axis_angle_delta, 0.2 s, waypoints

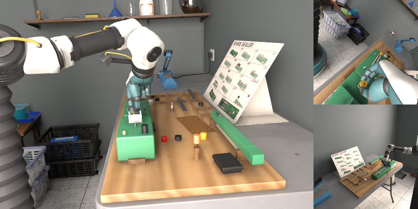R 436 -339 90, 0 0 -100, 36 93 0, 11, tips 15 34 124, 24 61 125, 7 59 125, -10 40 60, -21 40 55. Base. Camera 29 -969 315, 59 76 -27, 78 -62 -5

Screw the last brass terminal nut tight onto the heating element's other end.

position: 0.0 0.0 0.0; gripper: 0.0; thumb: 0.4 2.5 -1.0; index: -0.2 -1.2 -0.4; middle: -0.1 -1.1 -0.5; ring: 0.0 0.0 -0.2; little: 0.0 0.1 -0.1
base: 0.0 0.0 0.0
